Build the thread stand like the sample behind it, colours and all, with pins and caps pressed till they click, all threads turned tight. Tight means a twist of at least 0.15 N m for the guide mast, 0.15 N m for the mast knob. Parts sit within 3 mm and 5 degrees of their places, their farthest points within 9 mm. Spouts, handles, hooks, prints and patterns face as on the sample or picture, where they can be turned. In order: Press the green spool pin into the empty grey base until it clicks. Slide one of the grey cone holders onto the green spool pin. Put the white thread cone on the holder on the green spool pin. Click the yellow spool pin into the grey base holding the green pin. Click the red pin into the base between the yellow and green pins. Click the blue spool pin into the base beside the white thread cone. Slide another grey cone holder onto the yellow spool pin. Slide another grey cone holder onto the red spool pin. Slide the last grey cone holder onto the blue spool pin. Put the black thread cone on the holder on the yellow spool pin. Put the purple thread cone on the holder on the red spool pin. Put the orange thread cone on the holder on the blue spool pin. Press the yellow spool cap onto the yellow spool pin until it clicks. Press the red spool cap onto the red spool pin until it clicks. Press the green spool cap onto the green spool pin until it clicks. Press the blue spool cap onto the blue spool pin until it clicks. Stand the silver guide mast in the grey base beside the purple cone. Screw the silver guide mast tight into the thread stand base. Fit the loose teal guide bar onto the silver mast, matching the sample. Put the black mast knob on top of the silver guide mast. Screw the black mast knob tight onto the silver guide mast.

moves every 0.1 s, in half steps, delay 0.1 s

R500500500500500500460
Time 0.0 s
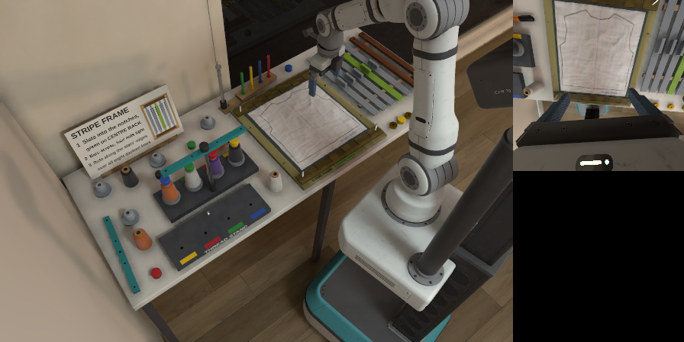C555 R548742504500600500569500572110e586630437

R493502504500500500460
R484504511500500500460
R465510522500502500460
R444518537500502500460
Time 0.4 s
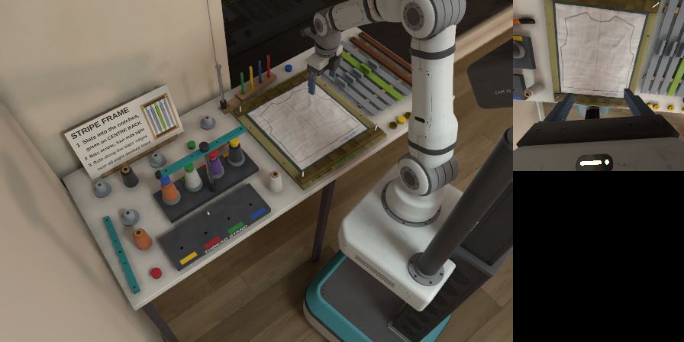C555 R544743506500600500569500572085e584632440

R427524550500502500460
R418528554500502500460
R416528555500502500465
R414528557501502502500
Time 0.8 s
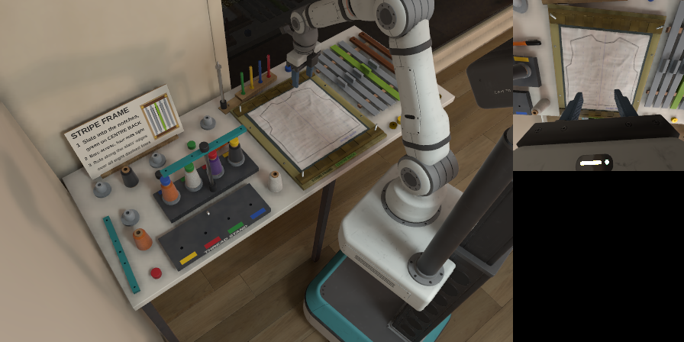C555 R527749518500600500570500571049e572641453

R412526558501502502500
R412526558500502500500
R412526558500502500500
R412526558501504502500
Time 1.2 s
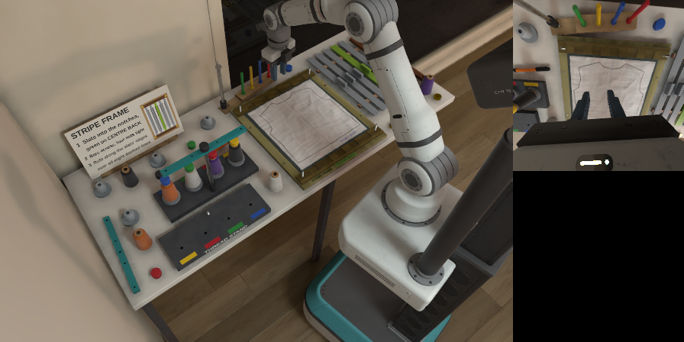C555 R508755530501600499572500570032e559655465

R414524557
R414524557502502501500
R420524554
R428524547500502500500
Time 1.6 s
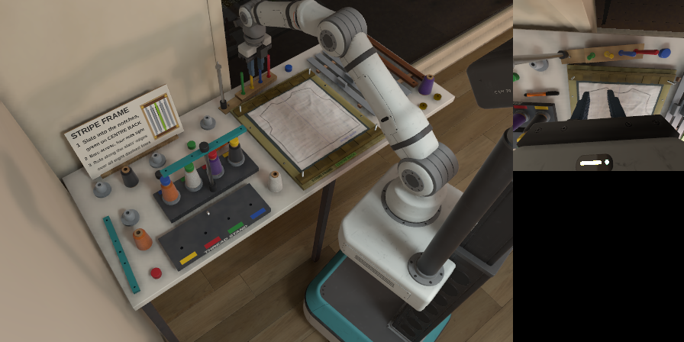C555 R489760542500600500573500568032e547675474

R446518536
R463514525
R479512514
R491514507
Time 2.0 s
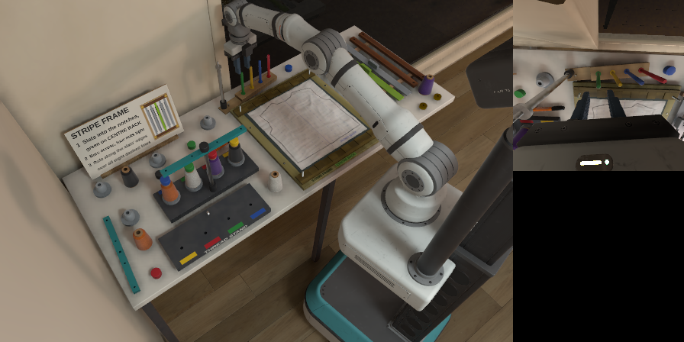C555 R480764548500600499573500568032e541691479

R499512502
hold
hold
hold
R500500500500502500500
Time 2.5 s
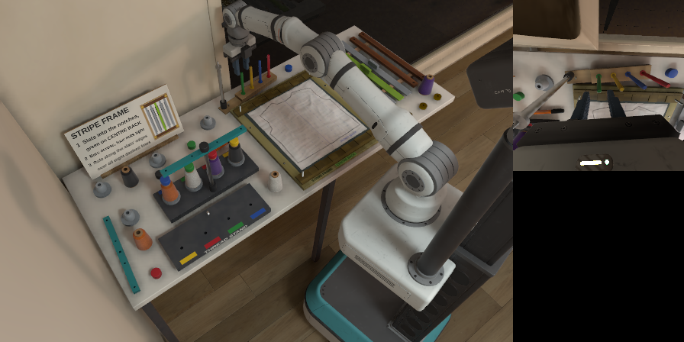C555 R480766548500600500573500568032e541692479

R500502500
R499512502
R500524506
R500538506
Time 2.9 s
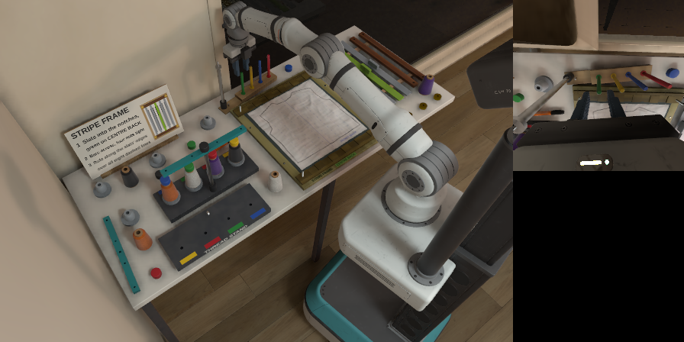C555 R480768549500600500574500567032e540695480

R499544502
R499536498
R499522498
R500510500
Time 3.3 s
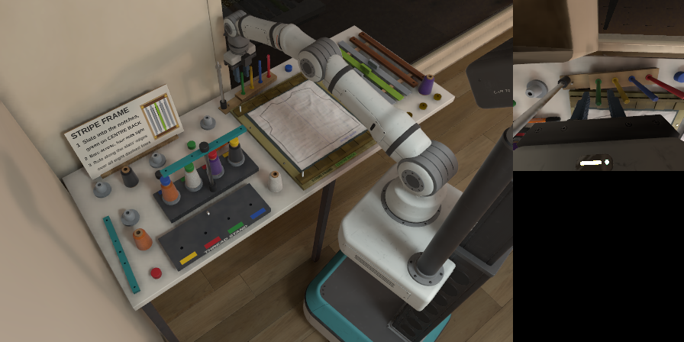C555 R480776549500600500574500567032e539698481

hold
hold
R502500499500500500468
hold
hold
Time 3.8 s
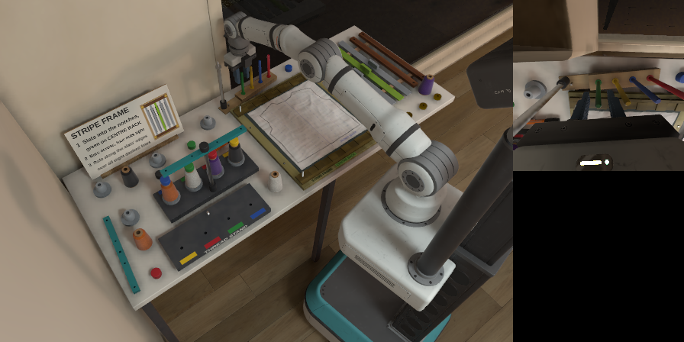C555 R480777549500600500574500567030e539698481

R500498500
hold
hold
hold
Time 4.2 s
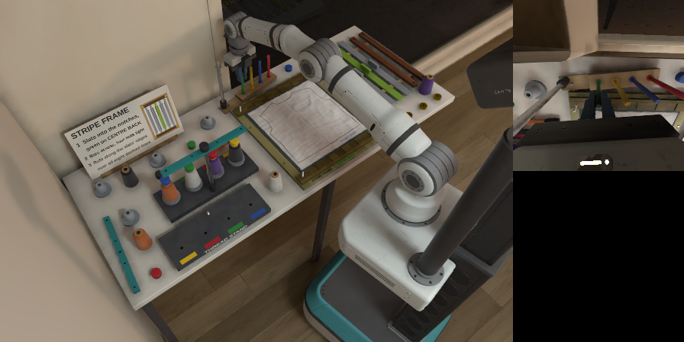C555 R480777550500600500574500567009e539698481

hold
R500496500
R500486500
R501474498
R503462489
R504456476
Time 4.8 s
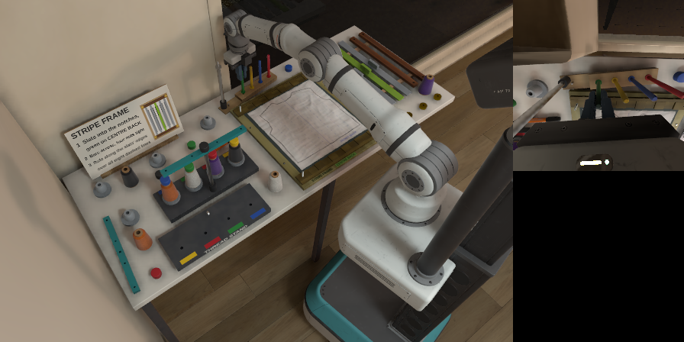C555 R480773549500600500574500567009e540695480

R511456451
R519458426
R526462408
R528468401
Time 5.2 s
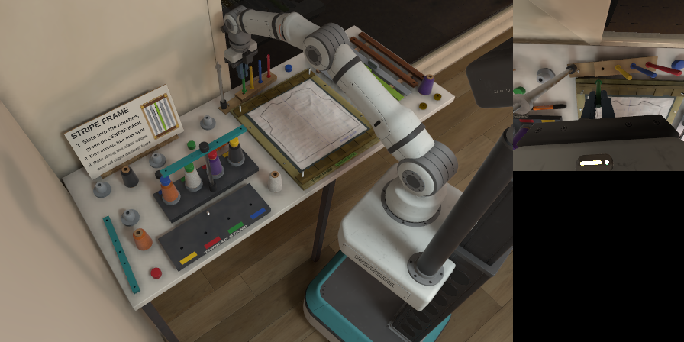C555 R483764537500600500574500567009e544673470

R533476402
R534478401
R534478401
R534480399
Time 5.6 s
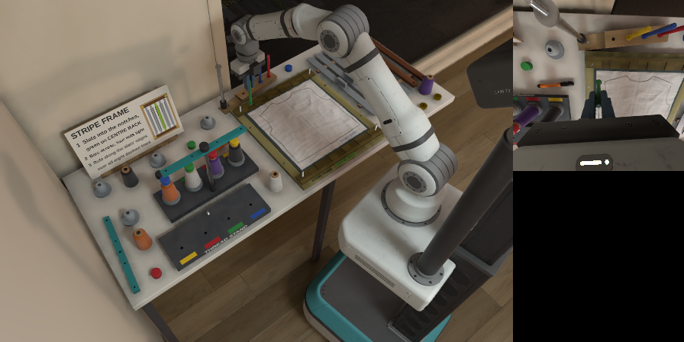C555 R490758515500600500574500567009e550655457

R534484399
R532484400
R530486400
R526488399
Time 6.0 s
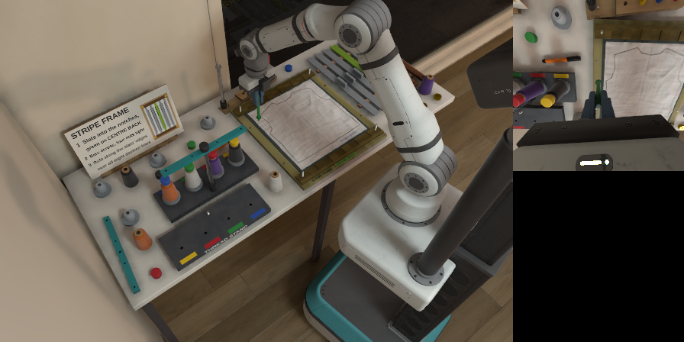C555 R497755493500600500574500567009e558643443

R521492397
R514494396
R508498396
R499502394
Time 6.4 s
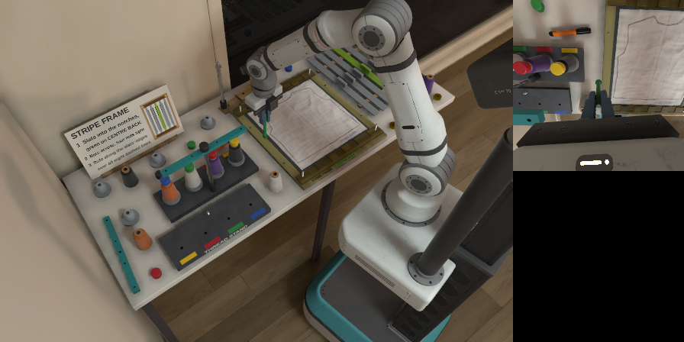C555 R501753471500600500574500567009e563636431

R489506395500500500500
R480510398
R469514403
R457516406
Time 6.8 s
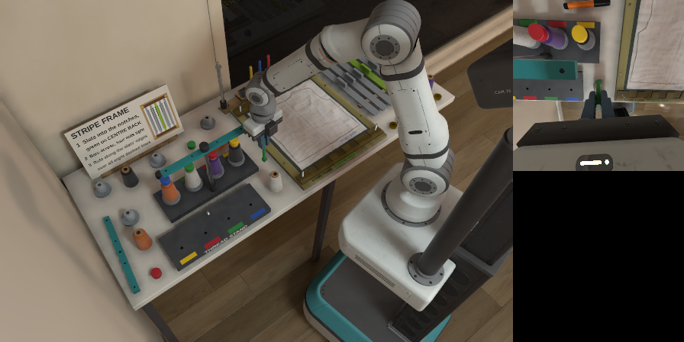C555 R498755448500600501574500567009e562634422

R448522411
R441526417
R433528425
R430530430
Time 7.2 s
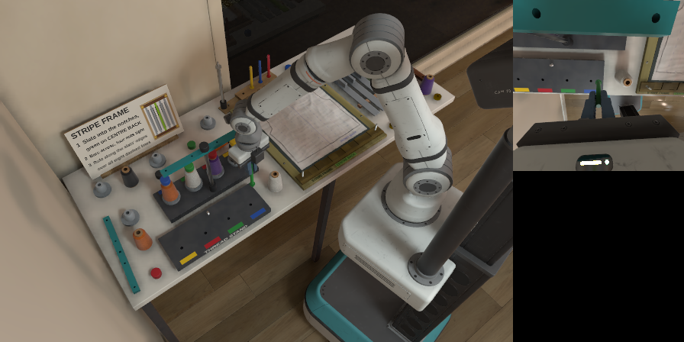C555 R486760429500600500574500567009e551639416

R433530440
R441528452
R453522467
R469518478
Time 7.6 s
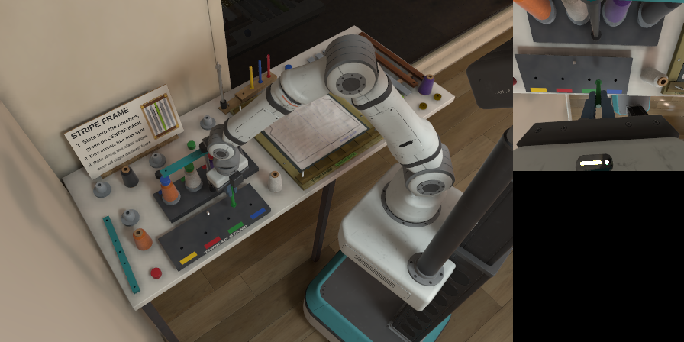C555 R472766416500600500574500567009e541646412

R485516490
R495514497
R500508500
hold
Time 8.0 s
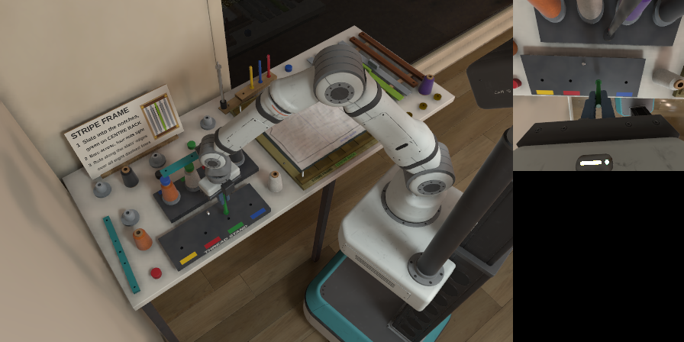C555 R469770414500600500574500567009e538648411

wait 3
R502500499
R502504499
R503506497
R503506495
